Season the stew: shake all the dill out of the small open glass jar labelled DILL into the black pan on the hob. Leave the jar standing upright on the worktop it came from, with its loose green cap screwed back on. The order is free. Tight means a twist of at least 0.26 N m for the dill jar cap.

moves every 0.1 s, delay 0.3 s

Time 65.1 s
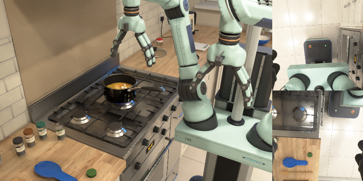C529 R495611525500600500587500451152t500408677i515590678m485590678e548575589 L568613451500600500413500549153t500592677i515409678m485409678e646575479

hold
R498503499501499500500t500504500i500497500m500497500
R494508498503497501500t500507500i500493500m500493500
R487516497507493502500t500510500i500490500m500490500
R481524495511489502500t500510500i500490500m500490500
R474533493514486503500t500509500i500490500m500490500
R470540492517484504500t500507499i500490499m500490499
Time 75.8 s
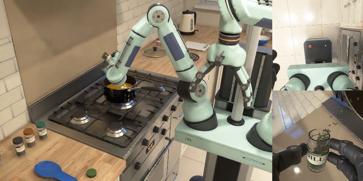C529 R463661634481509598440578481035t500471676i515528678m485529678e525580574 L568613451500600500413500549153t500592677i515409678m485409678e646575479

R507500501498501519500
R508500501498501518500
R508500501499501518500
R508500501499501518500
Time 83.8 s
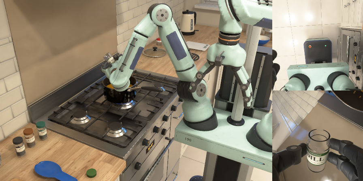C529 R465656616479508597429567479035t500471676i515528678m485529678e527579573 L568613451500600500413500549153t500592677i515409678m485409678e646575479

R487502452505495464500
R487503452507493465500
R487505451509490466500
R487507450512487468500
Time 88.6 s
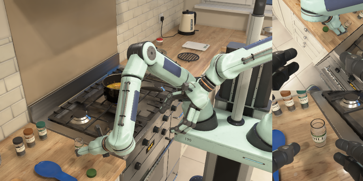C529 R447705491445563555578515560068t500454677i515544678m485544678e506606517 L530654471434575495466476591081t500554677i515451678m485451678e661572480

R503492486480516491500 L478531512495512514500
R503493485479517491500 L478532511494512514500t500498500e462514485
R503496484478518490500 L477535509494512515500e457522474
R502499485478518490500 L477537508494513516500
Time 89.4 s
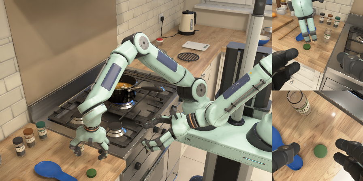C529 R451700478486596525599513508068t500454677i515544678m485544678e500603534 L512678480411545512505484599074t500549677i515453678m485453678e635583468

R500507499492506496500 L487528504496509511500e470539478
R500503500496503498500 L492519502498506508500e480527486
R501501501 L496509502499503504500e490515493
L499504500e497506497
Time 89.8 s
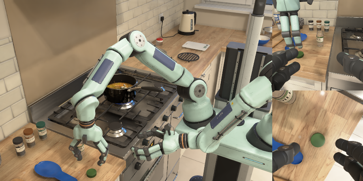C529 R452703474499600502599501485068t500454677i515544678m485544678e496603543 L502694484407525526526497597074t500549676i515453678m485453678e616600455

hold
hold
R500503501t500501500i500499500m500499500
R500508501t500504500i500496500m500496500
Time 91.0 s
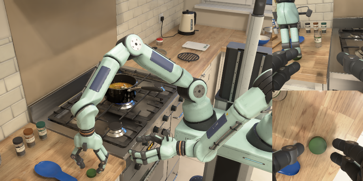C529 R452716474501600500599500484051t500463676i515537678m485537678e493607543 L501698484407521529530500596074t500549676i515453678m485453678e611608451

hold
hold
hold
R500501500
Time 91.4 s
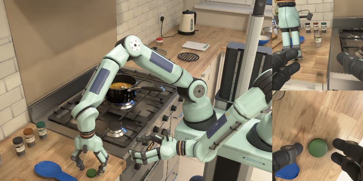C529 R452718475500600500599500484057t500459677i515539678m485539678e492609543 L501698484407521529530500596074t500549676i515453678m485453678e611608451

R500503500
R500505500
R500506500
R501506500
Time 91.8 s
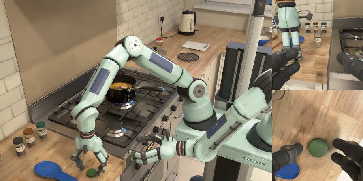C529 R451718474500600500599500484057t500459677i515539678m485539678e492609543 L501698484407521529530500596074t500549676i515453678m485453678e611608451

R501506500
R500505500
R500505500
R500500500i500501500
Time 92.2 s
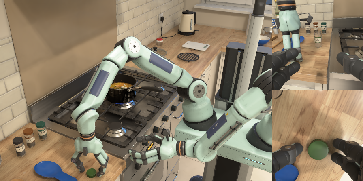C529 R452720474500600500599500484057t500459677i515539678m485539678e491610542 L501698484407521529530500596074t500549676i515453678m485453678e611608451

hold
hold
hold
Ri500501500
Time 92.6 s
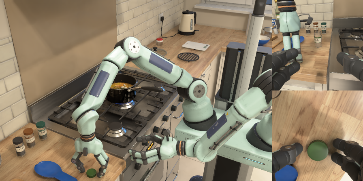C529 R452721475500600500599500484057t500459677i515539678m485539678e491610542 L501698484407521529530500596074t500549676i515453678m485453678e611608451

hold
Rt500503500i500498500m500498500
Rt500505500i500495500m500495500
Rt500505500
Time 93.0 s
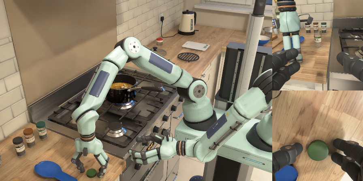C529 R452721475500600500599500484057t500459677i515539678m485539678e491610542 L501698484407521529530500596074t500549676i515453678m485453678e611608451

Rt500505500i500495500m500495500
Rt500505500i500495500m500495500
Rt500506500i500495500m500495500
R500500500t500506500i500495500m500496500
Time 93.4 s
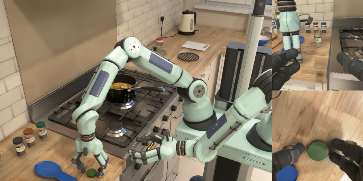C529 R452721474500600500599500484050t500463677i515536678m485535678e491610542 L501698484407521529530500596074t500549676i515453678m485453678e611608451

Rt500506500i500495500m500496500
Rt500501500i500495500m500501500
Ri500495500
Ri500495500
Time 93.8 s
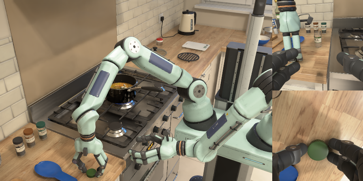C529 R451721474500600500599500484039t500469677i515530678m485530678e491610542 L501698484407521529530500596074t500549676i515453678m485453678e611608451

Rt500503499i500499500m500498500
Rt500515495i500492497m500490497
Rt500523492i500485495m500483496
Ri500485495
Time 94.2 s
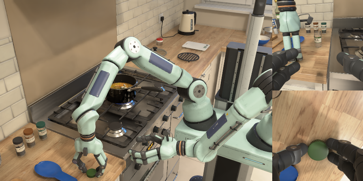C529 R452721474500600500599500484036t500469677i515525678m485531678e491610542 L501698484407521529530500596074t500549676i515453678m485453678e611608451

Rt500521493i500484495m500483496
Rm500482495
Rt500521492i500484494
Rt500522492i500483494m500481494
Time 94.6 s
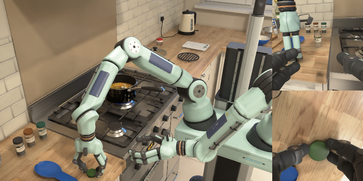C529 R451721474500600500599500484031t500473676i515524678m485530678e491610542 L501698484407521529530500596074t500549676i515453678m485453678e611608451

hold
Rt500523491
Ri500482494m500480494
Rt500524491
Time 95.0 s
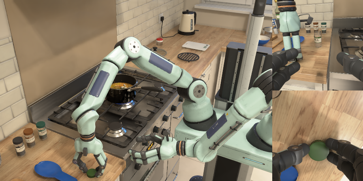C529 R451721474500600500599500484031t500473676i515524678m485530678e491610542 L501698484407521529530500596074t500549676i515453678m485453678e611608451

Ri500481493m500479493
Rt500525490
Ri500480493m500478493
R500496500t500526490
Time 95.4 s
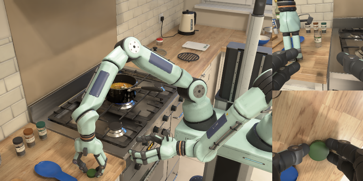C529 R451721474500600500599500484031t500473676i515524678m485530678e491610542 L501698484407521529530500596074t500549676i515453678m485453678e611608451

R500491501t500527489i500480492
R499483502i500479492m500477492 L498501501
R499475503 L495502502
R496467505 L487505504
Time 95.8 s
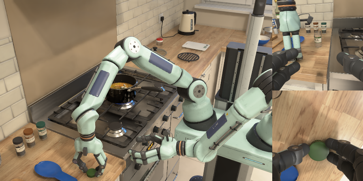C529 R451720475500600500599500484031t500473676i515524678m485529678e491610542 L501698484407521529530500596074t500549676i515453678m485453678e611608451

R494463509 L479508507
R490463513 L469512510
R486467518 L462515512e472520513
R482473523 L457515513e469523517
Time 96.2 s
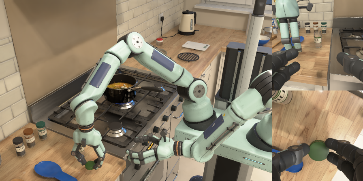C529 R450709476500600500599500484031t500473676i515523677m485529678e494605545 L497699485407521529530500595074t500549676i515453678m485453678e609609452

R479479528 L455515514e470524518
R478486530 L455515514e471526518
R478492529 L455514514e472527519
R480496525500500501500 L456513514e475526520
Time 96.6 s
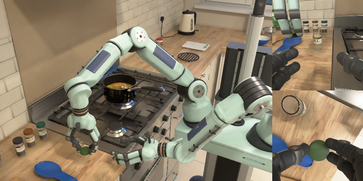C529 R444696484500600500599500484031t500473676i515523677m485529678e498601550 L480705491407521530530500595074t500549676i515453678m485453678e598618456

R485499520 L458511514e477526520
R491500513 L466509511e482523516
R495500507 L474506507e487518513
R498500502501500500500 L484503505
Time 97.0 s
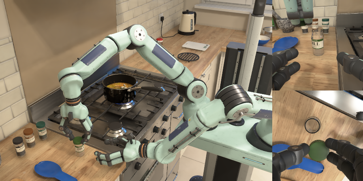C529 R436693495500600500599500484031t500473676i515523677m485529678e498600555 L464710496407521530530499595074t500549676i515453678m485453678e586629464

R500500500 L492501503
hold
hold
hold
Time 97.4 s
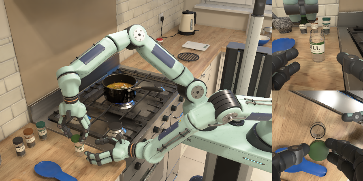C529 R433693499500600500599500484031t500473676i515523677m485529678e497600556 L452713500407521529530500595074t500549676i515453678m485453678e580637469

L497500501t500498500i500503500m500503500
L493501502t500495500i500505500m500505500
L488503504
L483504505t500495500i500505500m500505500
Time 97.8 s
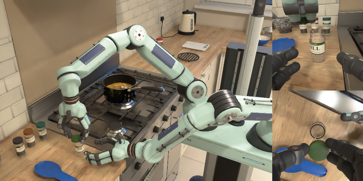C529 R433693499500600500599500484031t500473676i515523677m485529678e497600556 L452714500407521529530500596074t500549676i515453678m485453678e580637470

L479504507
L477505507t500490499i500508499m500508499
L478505506t500499500i500501500m500501500
L482504505t500500501i500501500m500501500
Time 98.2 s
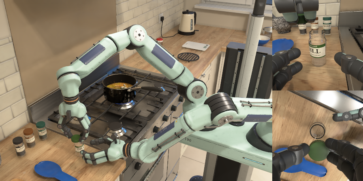C529 R433693499500600500599501484031t500473676i515523677m485529678e497600556 L446715502407521529530499595064t500544677i515458678m485458678e578641472

L488502504t500499500i500503500m500503500
L493501503t500495500i500505500m500505500
Li500505500m500505500
Lt500495500i500505500m500505500e499498505
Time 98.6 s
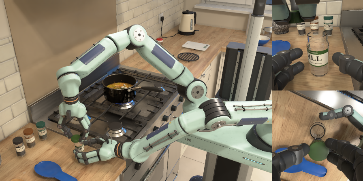C529 R433693498500600500599500484031t500473676i515523677m485529678e497600556 L437717504407521529530499595057t500541677i515461678m485461678e574650476

Lt500495500i500505500m500505500
Lt500495500i500505500m500505500
Lt500495500i500505500m500505500
Lt500501500i500501500m500501500
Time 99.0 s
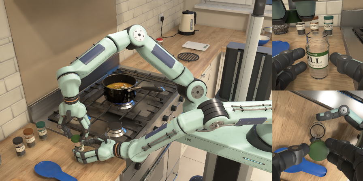C529 R433693498500600500599500484031t500473676i515523677m485529678e497600556 L436717505407521529530499595045t500535677i515467678m485467678e573651478

Lt500490497i500508498m500508498
R500500501 Lt500479493i500516495m500516495
R500500504 Lt500470488i500522492m500522492
R501501507
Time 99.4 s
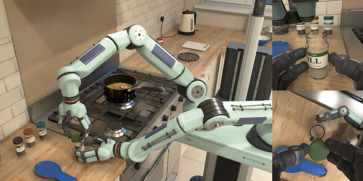C529 R433693499500600500599500484031t500473676i515523677m485529678e497600556 L436717504407521529530500596040t500533677i515470678m485470678e573651478

R501502511 Li500522493m500522493
R500504514
R500506515
R500506512
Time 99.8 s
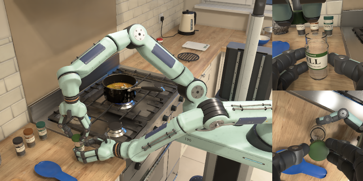C529 R434693500500600500599500484031t500473676i515523677m485529678e498600557 L436717505407521529530500596036t500530676i515472678m485472678e573651478

R500506508
R501505504
hold
R500500500
